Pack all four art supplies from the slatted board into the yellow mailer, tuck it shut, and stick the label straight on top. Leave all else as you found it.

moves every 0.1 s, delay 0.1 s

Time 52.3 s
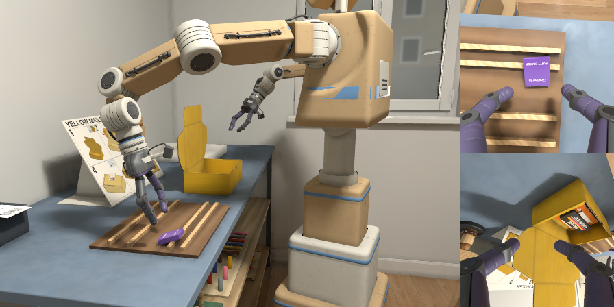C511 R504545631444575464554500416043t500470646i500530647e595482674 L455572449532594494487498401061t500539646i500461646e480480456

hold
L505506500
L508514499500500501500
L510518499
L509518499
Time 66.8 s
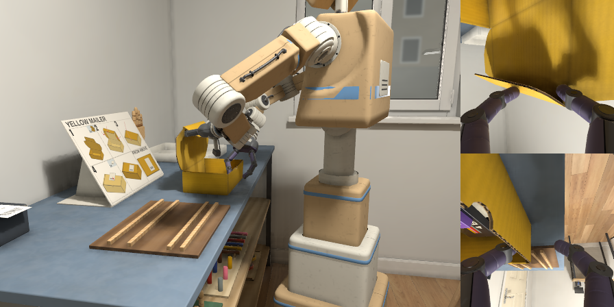C511 R504576555471577443589500455041t500472646i500530647e558504635 L469541561447521582416502445045t500531646i500470646e492510452

Lt500499500i500500501
Rt500503499 Lt500503501i500497501
L501499501501500499500t500507501i500492501
Rt500502499 L501498501503500495500t500505501i500492501
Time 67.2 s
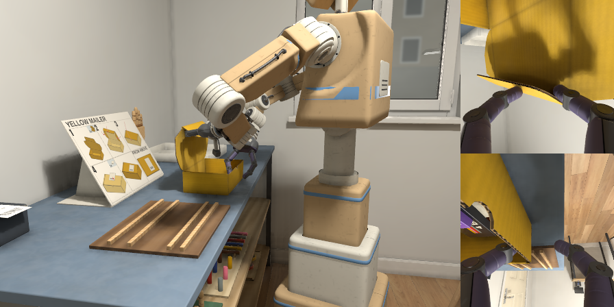C511 R504576555471577443589500455041t500472646i500530647e558504635 L469541561447521582416503445043t500530646i500471646e492510452

L501496501506501490500t500502501i500493501
Rt500502499 L500494500509501483500
R501497500t500502499 L499492500512502478500t500499500
R499488501t500501500 L498491500515502472500
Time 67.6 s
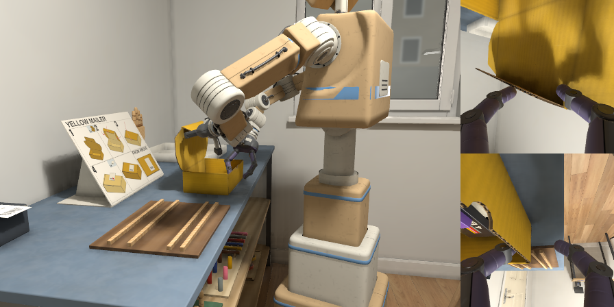C511 R504576555471577443589500455042t500471645i500530647e558503635 L468540561453521585419528448052t500533647i500464647e491505449

R498478504 L497491500516502468500i500501500
R499473517499502501500 L496491499515502466500i500503499
R501473533498503502500t500499500 L496491498513503464500i500504499
R505477548496504502500t500498500 L496492498512503463500i500505499
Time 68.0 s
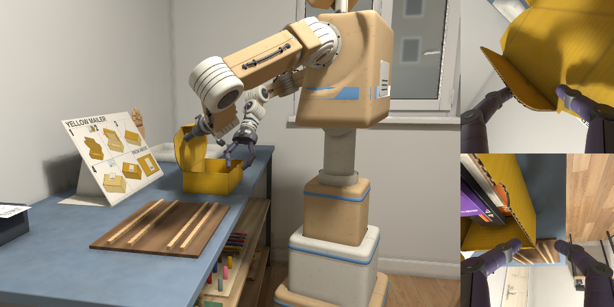C511 R503568559469576442588500453041t500472646i500530647e559500639 L467537560464521591438567459052t500532646i500464647e491500446

R508481557495505502500e532489545 L495493494512502465500i500505500
R509483561495505503500 L492496478509502475500i500504500
R509483561495505503500 L490498461503502489500i500502500
R509483560495505503500 L490502461496504507500i500499500
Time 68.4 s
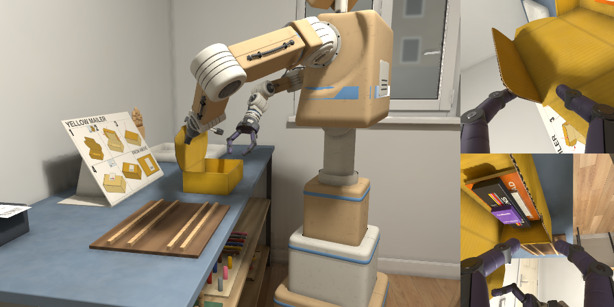C511 R506559586462570440584500446043t500470646i500530647e575494660 L463535552476521595471592472047t500532646i500469647e494492438

R507483560495505503500 L491505471490507522500i500499500
R500484561494505504500 L491509481485510531500
R491485560493505505500 L491510485484511533500
R480486556490506507500 L491510485484511534500
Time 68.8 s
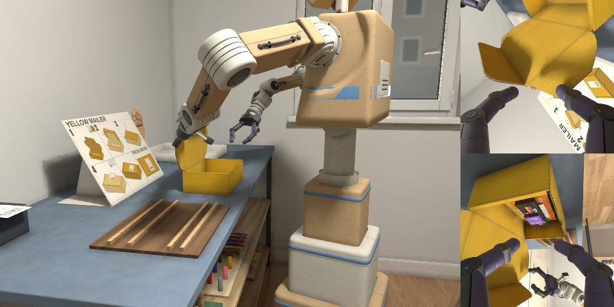C511 R506553608454564438580500441043t500470646i500530647e587492669 L460539543478528593442573464048t500532646i500468647e496489434

R470487551488506510500 L492510484484510534500
R462489543488505510500 L493510486485509531500e500493498
R458491536489505509500 L494510487486509529500
R457494523 L494508489488508524500
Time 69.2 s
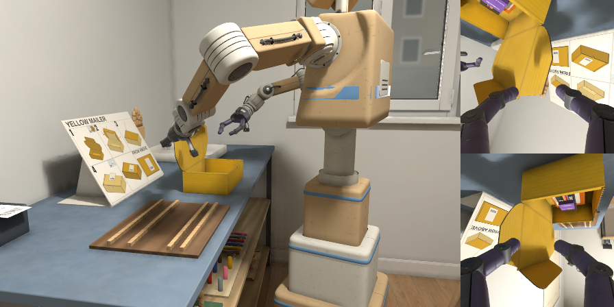C511 R489547630442545432575499434043t500470646i500530647e585494667 L455544536475539589410524464048t500532646i500468647e497486432

R461497511498502502500 L496506491490506519500
R469497503 L498503494493504513500
R479498500 L500501497496502508500
R490498499 L502499499498501504500
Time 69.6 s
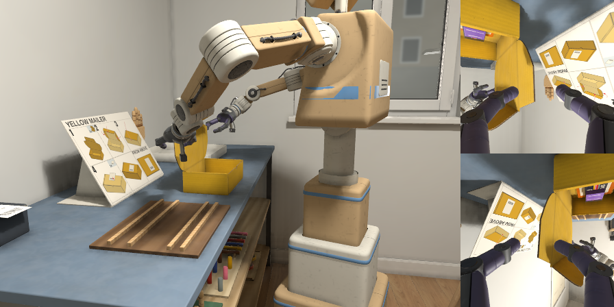C511 R477547633440542432575499434043t500470646i500530647e573494658 L454547533473542586405502469048t500532646i500468647e498485432

hold
hold
R502499500
hold
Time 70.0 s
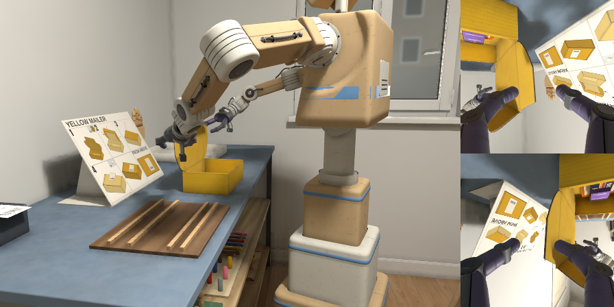C511 R475547633440543433574499433043t500470646i500530647e569494655 L454547533472543586405500469048t500532646i500468647e498485431

hold
hold
hold
R503498499
R503497499
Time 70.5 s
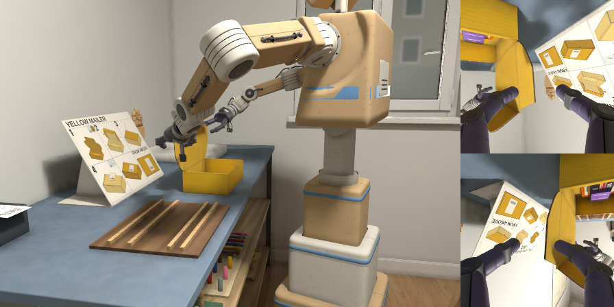C511 R475547633440543433574499433043t500470646i500530647e569494655 L454547533472543586405500469048t500532646i500468647e498485431

hold
R503498500
hold
hold
R501498491t500504500i500495500 L497498508500503500500t500494500i500505500
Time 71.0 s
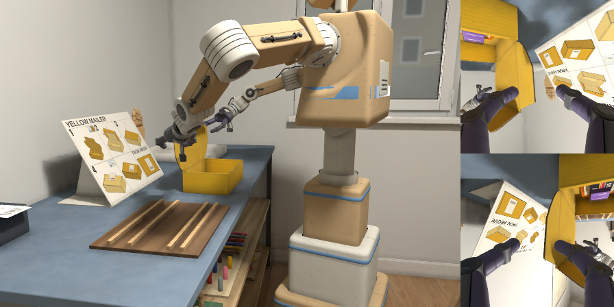C511 R475547633440543433574499433043t500470646i500530647e569494655 L454547533472543586405500469048t500532646i500468647e498485431

R500498482500501500500 L494498516500506500500
R499498479i500495500 L497499521500505500500t500494500i500505500
R500499482500501500500t500504501i500495500 L503499520t500494500i500505500
R501498489t500504500i500495500 L506498517t500494500i500505500
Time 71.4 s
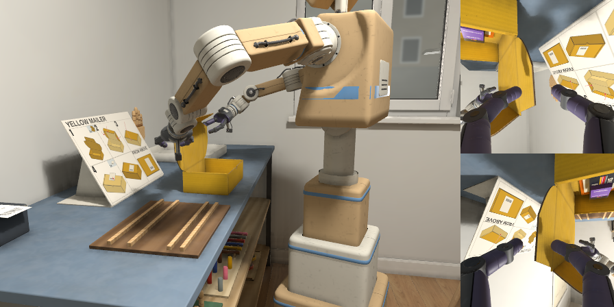C511 R474547625439543433574499432033t500474646i500524647e571495657 L452547540477543588403500475035t500525646i500473647e494487436

R502498496t500504500i500495500 L506497513t500494500i500505500
Rt500505500i500495500 L505498508t500494500i500505500
Ri500495500 Lt500494500i500505500
Rt500504500i500495500 Lt500494500i500505500
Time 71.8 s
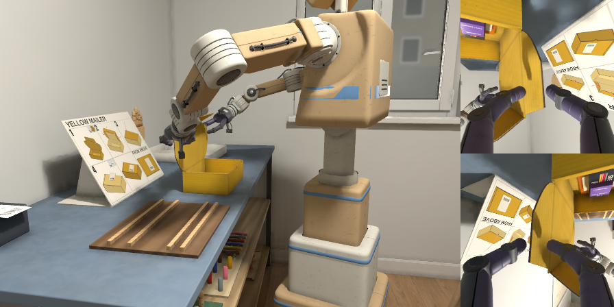C511 R474547625439543434573499432023t500479646i500519647e571495657 L454547544477543587403500475023t500518646i500478647e492488438

Rt500505500i500495500 Lt500494500i500505500
Rt500505500i500495500 Lt500494500i500505500
Rt500505500i500495500 Lt500494500i500505500
Rt500505500i500495500 Lt500494500i500505500
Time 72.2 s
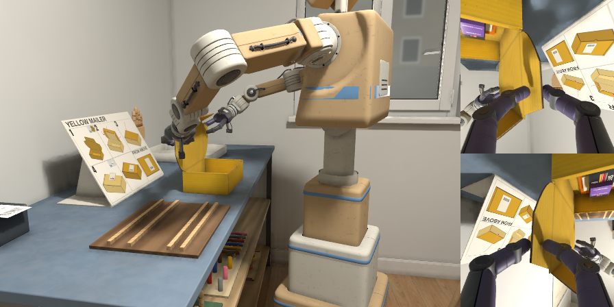C511 R474547625439543434573499432011t500485646i500513647e571495657 L454547544477543587403500475009t500510646i500485647e492488438

Rt500505500i500495500 Lt500494500i500505500
Rt500505500i500499500 Lt500499500i500505500
Rt500505500 Lt500498499i500501500
Rt500501500i500497499 Lt500493496i500509496
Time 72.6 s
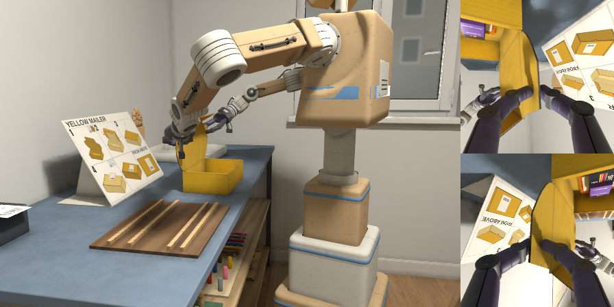C511 R474547624439543434573499432004t500490646i500511647e571495657 L454547543477543587403500475003t500507647i500488647e492488438

Rt500505497i500487495 Lt500487493i500516492
Rt500510494i500479490 Lt500484492i500522489
Rt500514493i500476488
L501498500
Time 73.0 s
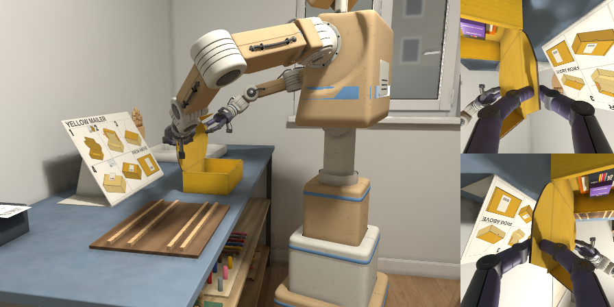C511 R474547624439543433574499432000t500492645i500509646e571495657 L454547544477543587403500475000t500505645i500489646e492488438

hold
hold
R508499497500506500500 L509498500500493500500
R515499493500512500500 L518498501500487501500
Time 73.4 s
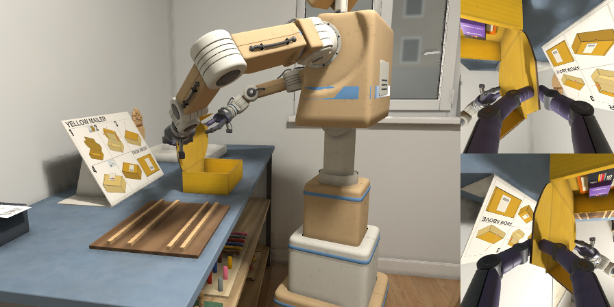C511 R474547624437543435572499430000t500492645i500508646e574496658 L454547544474543587404500471000t500505645i500489646e493488438

R521499487500517501500e540517521 L527497504500482501500
R521498482500520501500 L529497509501478501500
R519498475499522501500 L529496515501477500500e493530522
R515498471499522501500i500482490 L526496519501477500500e492546537
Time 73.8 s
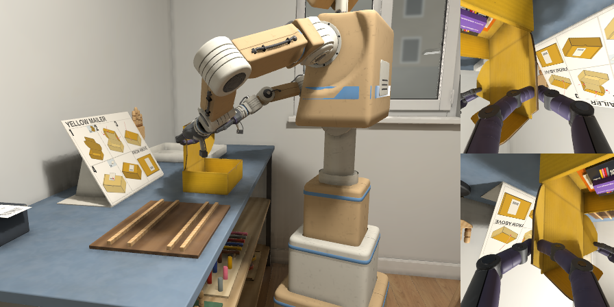C511 R481547620424543452553500415000t500492645i500506645e587501665 L463546545454543578414499449000t500504645i500490646e494492437

R511499471499521501500 L522497521501479501500e501566548
R508500473499518501500 L519500520502481501500e521584556
R509503475499515502500 L519505516502483501500e542587559
R514508477498511504500 L522512509502486502500e553573548
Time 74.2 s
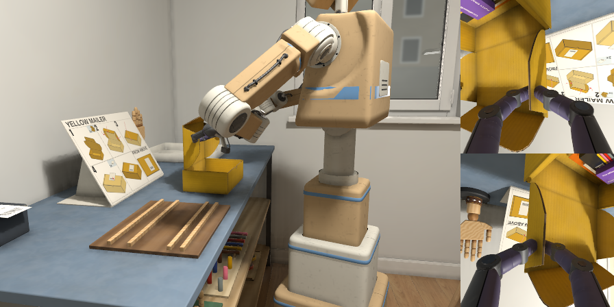C511 R485547610412542478524500403000t500493645i500507646e592512662 L471546553433541562433501426000t500503644i500489647e500524460

R518514483498507506500 L523516502503490504500t500489495i500522488e551548526
R521519487499503507500 L523519498504495506500e543528505
R521522491499500507500t500511495i500479489 L522521497504498507500e534516492
R519525493499499507500 L520524496504500506500e528509487
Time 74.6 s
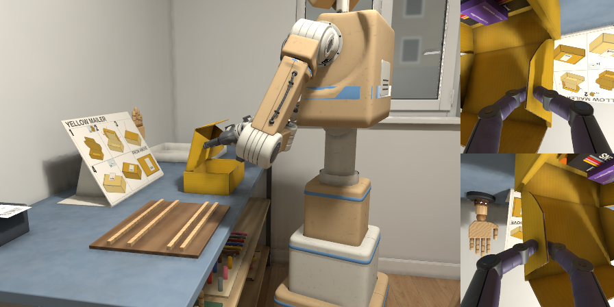C511 R493553605407533483518500402000t500494644i500508647e599522657 L480553552424533557440500420000t500502644i500488647e518538463

R517527495499498508500 L517525496504502506500t500491496i500523487e524505485
R515529496499497508500 L515527495505503506500e521503485
R514529498499497507500t500510496i500478488 L513526495505503506500e517501488
R510526498499497506500 L510523495504503505500e510500492
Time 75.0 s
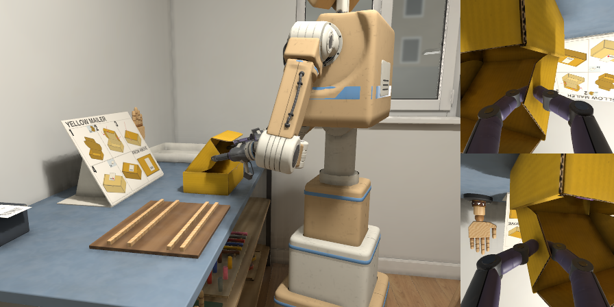C511 R499562605405524480520500402000t500494644i500508647e604527654 L485563551423524560438500421000t500502644i500488647e525539459

R507520499499497505500 L506517496503503503500e504499495
R504511498 L503508498i500524486
L502501499500501500500
hold
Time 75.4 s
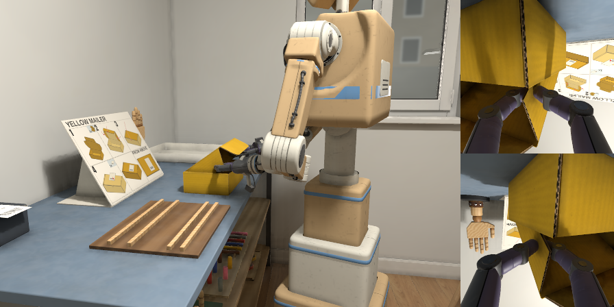C511 R501568605404518478522500403000t500494644i500508647e607530651 L487569549424518563436500423000t500503644i500489647e529540457

hold
R502501498t500506497i500486493
Rt500501500i500497499
R503501497t500498500i500502500
R505501497t500496500i500504500
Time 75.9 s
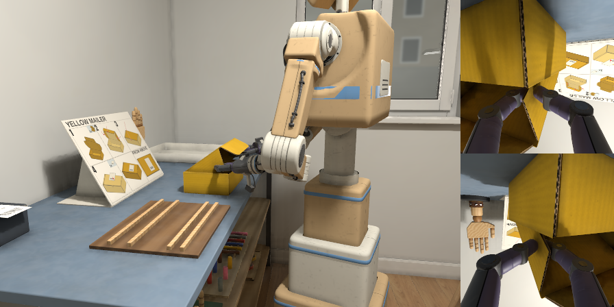C511 R501568605404518478522500403000t500493644i500509647e607530651 L487569549424519563436500423000t500503644i500489647e528539457

R512500495t500492500i500509499
R521498496t500478500i500521499 Lt500492497
R531495504500497500500t500469500i500525500
R536492516501494500500t500478501i500519500 Li500525485
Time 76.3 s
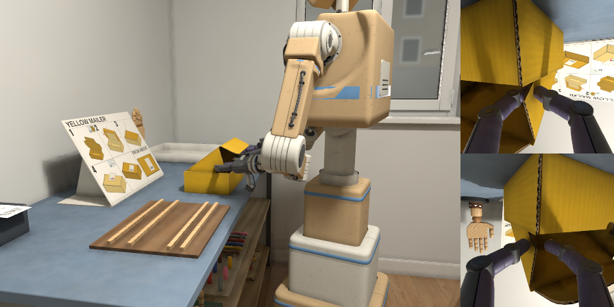C511 R509568605405519476524500403037t500471645i500526647e613529653 L487568549425518563436500423000t500503645i500489647e528539457

R530485528503488499500t500491501
R521476535506482496500t500501501
R508464524513478491500
R500457507519476487500e488436534
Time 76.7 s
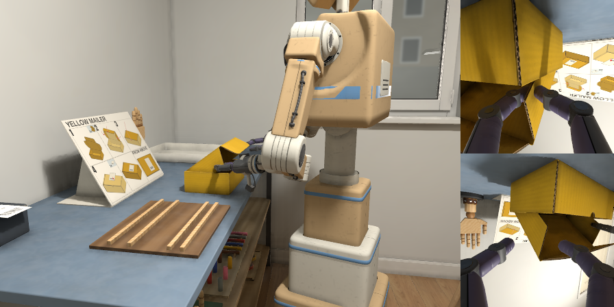C511 R518559615413528459545506411056t500463646i500536647e620510669 L488568550424519563436500423000t500503645i500489647e528539457

R496454496523474485500
R494456490525474484500
R489464478525475484500
R484475464523477486500
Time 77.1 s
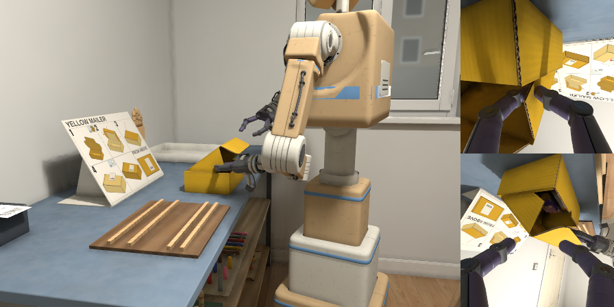C511 R516543611439559447574519436055t500464646i500536647e605488675 L488568550424519563436500423000t500503645i500489647e528540457

R478487451520479488500
R476498444517482490500
R477502444514484492500
R481503451512487493500e440478451
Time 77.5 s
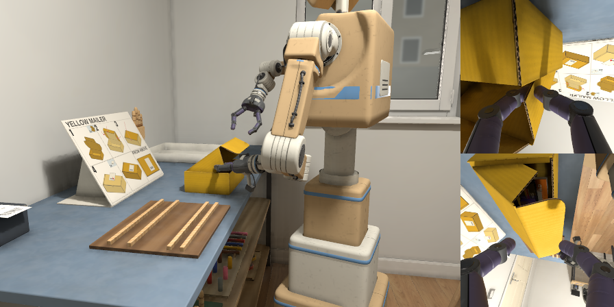C511 R508542593461577450590520461055t500464646i500536647e580480667 L487568550424519563436500423000t500503645i500489647e529540457

R486505463510490495500e457485457
R490508475507494497500e471494467
R494512484503497499500
R496514490
